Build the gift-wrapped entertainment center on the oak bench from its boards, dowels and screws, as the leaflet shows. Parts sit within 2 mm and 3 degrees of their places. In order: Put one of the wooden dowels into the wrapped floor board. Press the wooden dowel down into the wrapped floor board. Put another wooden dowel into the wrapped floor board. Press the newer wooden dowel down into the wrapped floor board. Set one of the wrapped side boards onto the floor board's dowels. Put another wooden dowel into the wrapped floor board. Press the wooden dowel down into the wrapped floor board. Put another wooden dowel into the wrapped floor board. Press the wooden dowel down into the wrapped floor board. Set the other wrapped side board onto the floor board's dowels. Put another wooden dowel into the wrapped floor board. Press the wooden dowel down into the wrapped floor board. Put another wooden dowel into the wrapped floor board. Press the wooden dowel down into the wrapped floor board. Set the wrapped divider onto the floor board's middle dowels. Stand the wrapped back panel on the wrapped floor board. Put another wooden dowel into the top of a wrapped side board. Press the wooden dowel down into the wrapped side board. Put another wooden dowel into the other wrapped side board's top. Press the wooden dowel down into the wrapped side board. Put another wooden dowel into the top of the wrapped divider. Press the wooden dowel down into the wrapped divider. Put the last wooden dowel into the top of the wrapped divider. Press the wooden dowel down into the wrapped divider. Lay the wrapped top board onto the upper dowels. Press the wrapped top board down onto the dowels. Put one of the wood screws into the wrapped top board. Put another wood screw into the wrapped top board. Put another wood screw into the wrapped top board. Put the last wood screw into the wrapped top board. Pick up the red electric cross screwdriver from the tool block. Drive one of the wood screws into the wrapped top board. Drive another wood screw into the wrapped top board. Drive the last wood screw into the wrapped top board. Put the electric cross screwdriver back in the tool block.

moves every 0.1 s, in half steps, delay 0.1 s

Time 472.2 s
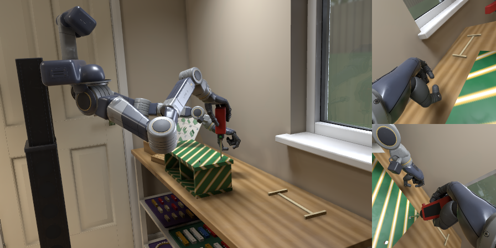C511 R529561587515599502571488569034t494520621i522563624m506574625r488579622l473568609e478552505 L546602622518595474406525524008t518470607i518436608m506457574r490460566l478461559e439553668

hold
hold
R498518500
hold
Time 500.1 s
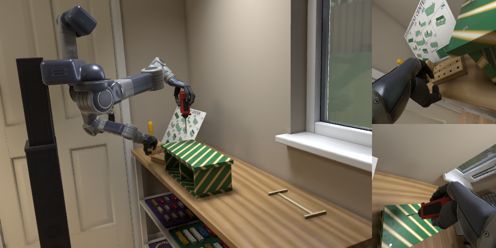C511 R496550663507598481598489481034t498520622i522565624m506574626r489579622l472567609e464513599 L446616684504592539449535422008t518470607i518436608m506457574r490460566l478461559e369576691

R497496495t507525495i499491498m499490497 L501500496
Rt507524496i499492498r500497500
Rt507523496 L501498496
Rt507522496m500490497
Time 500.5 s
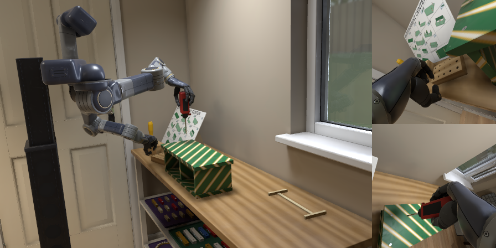C511 R495550663507598481598489481035t499520623i522566625m506574626r489579622l472567609e464513599 L447616684504592539449535422008t518470607i518436608m506457574r490460566l478461559e369577691

Ri499492497m500491497
Rt506521496
B502502505
Rt504524494i499490497m500490497 B505508517
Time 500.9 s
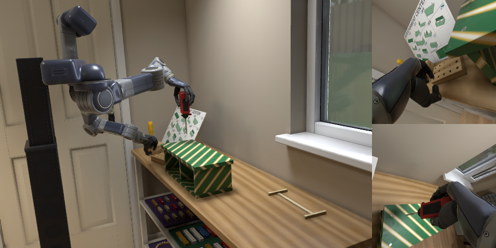C511 R495550663507598481598489481036t501519623i522567624m506574626r489579622l472567609e464513599 L447616684504592538449535422008t518470607i518436608m506457574r490460566l478461559e369577691

Rt503530492i499487496m500489496r500497499 B509516533
Rt502532491i499486496m500488496 B513524547
Rr501496499l499500500 B517530557
Rt505530492i499488496r501497500 B519533565
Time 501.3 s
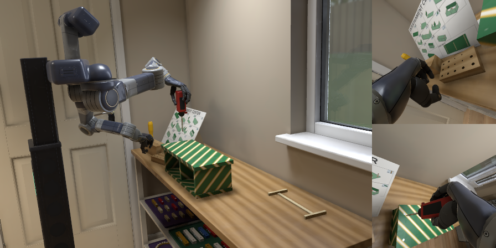C511 R489550679509598483599489490034t498520622i522566624m506574626r489579622l472567609e463513614 L438616696500592539456535417008t518470607i518436608m506457574r490460566l478461559e360577697

Rt506528493i499490497m499489497 B519535569
Rt507526494i499491497r500497500l501500500 B519535569
Rt508524495i499492498m499490497 L497496495 B518533564
B516528557
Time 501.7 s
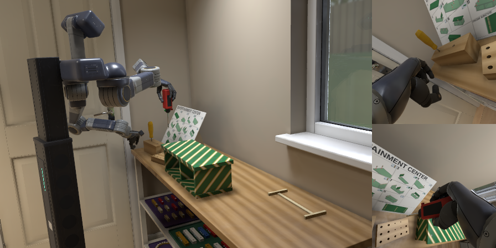C511 R467550718512598484599489511034t497520622i522565624m506574626r490580622l471567609e455513648 L414616724493592538474535410008t518470607i518436608m506457574r490460566l478461559e338577708

Rt507524496r500498500 B513523547
Rt507524495 B509516533
Rt507523495 B505509517
hold
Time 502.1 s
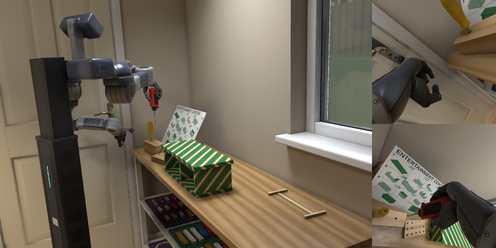C511 R447550742515598486596489525035t499520622i522566625m506574626r490579622l472567609e446513670 L394617740487592536487535407008t518470607i518436608m506457574r490460566l478461559e321577713

hold
Rt505526494i499490497r500498500
Rt504528493i499489496m500489497r500497500
Rt504529493i499488496
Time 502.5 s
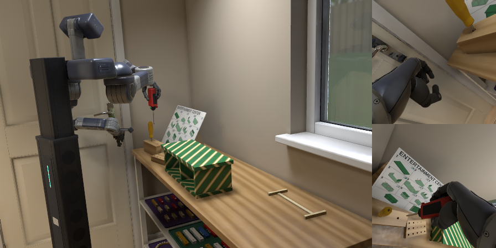C511 R446550742515598486596489525035t499520622i522566625m506574626r489579622l472567609e446513671 L393616739487592537488535407008t518470607i518436608m506457574r490460566l478461559e320577713

Rt505528493l499500500
Ri499489497
hold
hold
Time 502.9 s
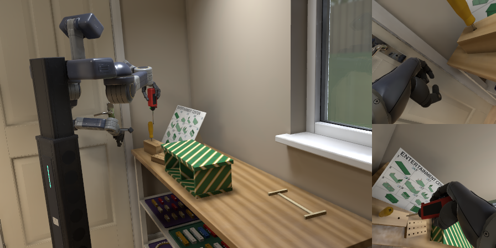C511 R446550743515598486596489526034t497520622i522565624m506574626r489580622l471567609e445513672 L393616740487592536488535407008t518470607i518436608m506457574r490460566l478461559e320577713

Rt506527494i499490497l501500500
R501520498
R507562496t507526495l499500500
R511592495500502500500
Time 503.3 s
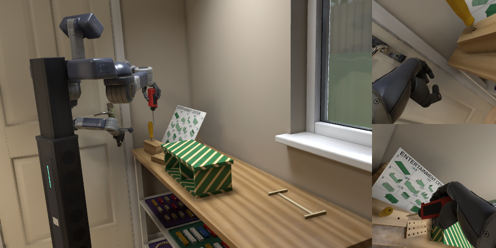C511 R446552743515598486596489526034t497520622i522565624m506574626r489580622l472567609e446514672 L393616740487592536488535407008t518470607i518436608m506457574r490460566l478461559e320577713

R509600496t507525495i499491497m499490497
R505580497t507524495l502500500
R501546496i499492497
R501518496e497504503
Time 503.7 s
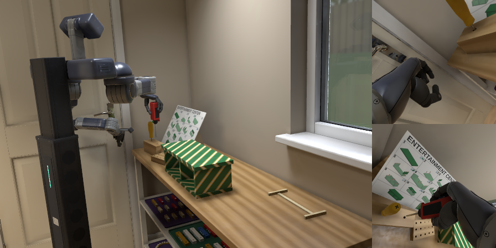C511 R448572743515598486596489525035t498520622i522566624m506574626r489579622l471567609e449526672 L393616740487592536488535407008t518470607i518436608m506457574r490460566l478461559e320577713

Rt505527494i499490497
Rt504529493i499488497m500488497l499499500
Rt504531491i499487496m500488496r500496499
Rt505530492i499488496r500497499l499500500
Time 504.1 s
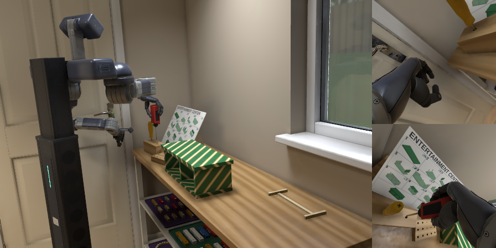C511 R448575742515598486596489525035t498520622i522565624m506574626r489579622l472567609e449526672 L393616740487592536488535407008t518470607i518436608m506457574r490460566l478461559e320577713

R499496496t506528494i499490497m499489497l501501500
R499498496500502500500t507526495i499491498
R500504498495506497500t508525495i499492498m499490497r500498500l501500500
R498508499490508494500t508524496i499493498l500499500
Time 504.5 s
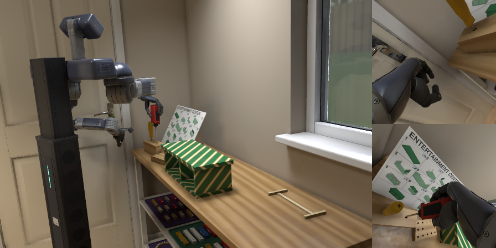C511 R448575743515598486596489524034t497520622i522565624m506574626r489579622l472568609e448526672 L393616740487592536488535407008t518470607i518436608m506457574r490460566l478461559e320577713

R498510499t508522496i499493498m499491497
R499510496498502499500t508521497i499494498
R503506495t508520497r500499500
R501500496t506521496i499492497
